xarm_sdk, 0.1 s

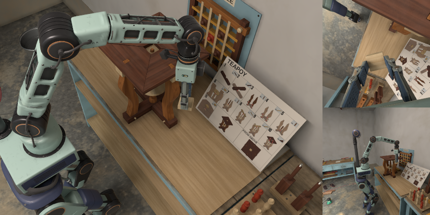R 488 -232 380, -2 -8 -100, 78 63 -7, 48. Base. Camera -1 -705 1247, 37 46 -81, 79 -61 1
arm.set_servo_cartesian([488.4, -231.5, 379.5, -176.2, 3.1, 129.2])
arm.set_gripper_position(298)
base.move(0.0, 0.0, 0.0)

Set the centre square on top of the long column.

arm.set_servo_cartesian([500.9, -189.0, 421.6, -176.0, 3.7, 137.8])
arm.set_gripper_position(242)
base.move(0.0, -0.1, 0.0)
